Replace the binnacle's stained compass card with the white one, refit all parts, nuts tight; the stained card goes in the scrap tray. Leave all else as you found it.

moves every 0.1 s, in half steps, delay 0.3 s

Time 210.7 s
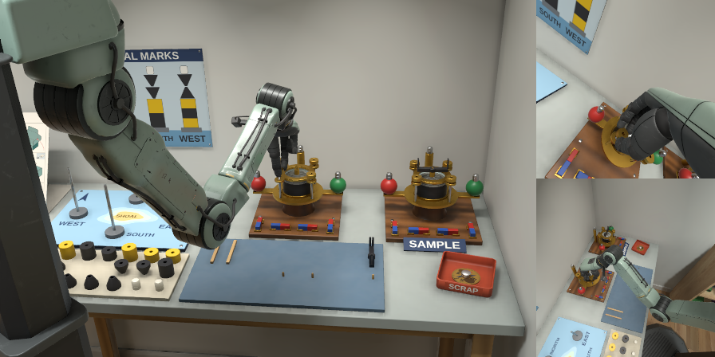C527 R496682606500600500515500599016t519537649i532572651m508573650r487552567e455661510

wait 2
Rt501505499i499496499m500498500
R500500500t500501500i500500501m500500501
Rt500499500i500501500m500501500
R500500500
R500498500t500499500i500501499m500501499
R500492500t500499500i500501500m500502500
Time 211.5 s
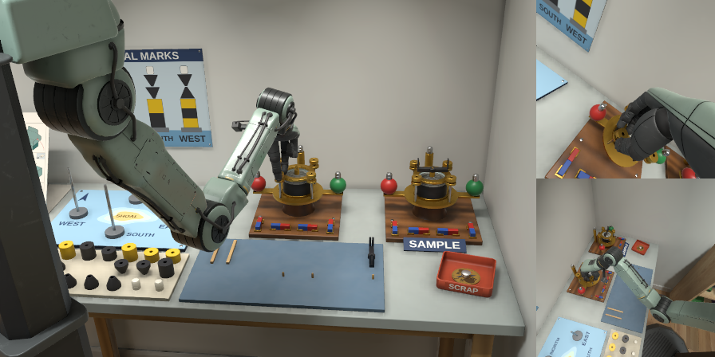C527 R496684606500600500515500599018t519536649i532573651m508573650r487552567e455662509

R500478500t500495500i500505500m500506500r500500501
R500470500t500493499i499510499m500509500r500498506
R500480500t500494500m500508500
Rt500497500r500499506
Rt501500500r500499506
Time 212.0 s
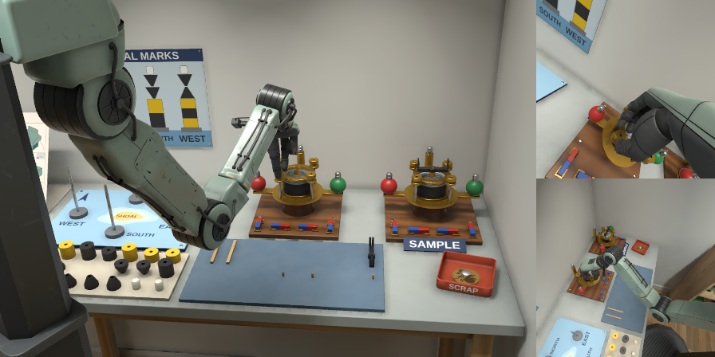C527 R496680606500600500515500599026t519532649i532577651m508577650r487552568e455662510

Rr500499506
hold
Rt518506500i501513501m500506502r500499503
Rt548530491i502540497m501528505r500498519
Rt560553473i503568482m500568495r496529556
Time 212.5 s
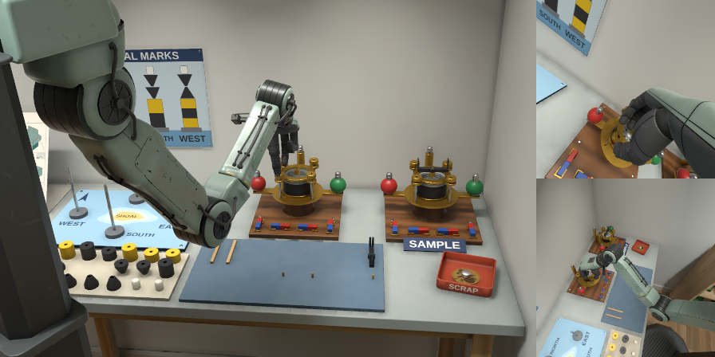C527 R496679606500600500515500599036t520528649i531584650m508584650r487549578e456661510

Rt542570454i502565472m498584476r492591556
Rt501570447i501541474m497559475r492617520
Rt484546464i500519483m498526482r495594479
Rt489518486i500505496m499510490r499532483
Rt497499502i496492508m499497502r500506494
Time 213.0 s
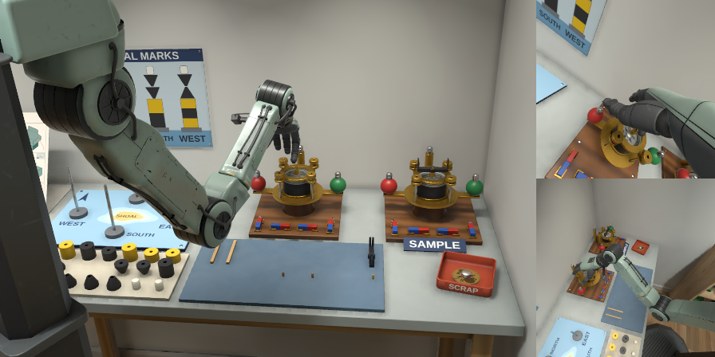C527 R496679606500600500515500599051t588591614i534658630m507664640r480606645e456661510

Rt498483512i489455530m499453522r501472517
Rt487467516i489418531m500396507r504420515
Rt473453509i494411517m502390463r508390475
Rt463449495i500435501m503430440r507416444
Rt472466492i501469495m502477457r505465447
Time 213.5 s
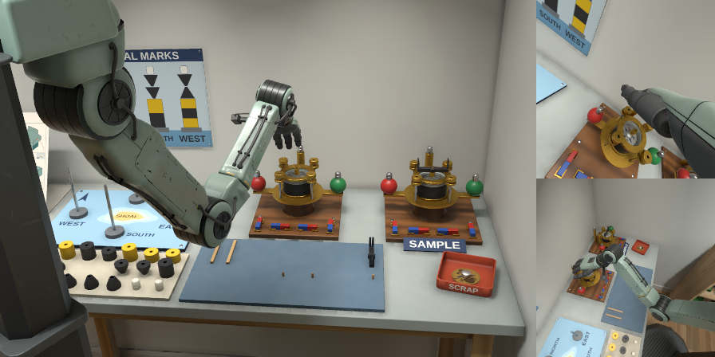C527 R496679606500600500515500599000t567606603i524624649m505623650r479631642e456661510

Rt484483493
Rt494496497m500499496r500499492
R500498500502502501500t498498499i500496499r500501495
R502490494506506500500t498498499
R503484486513512499500t498498499i501497499
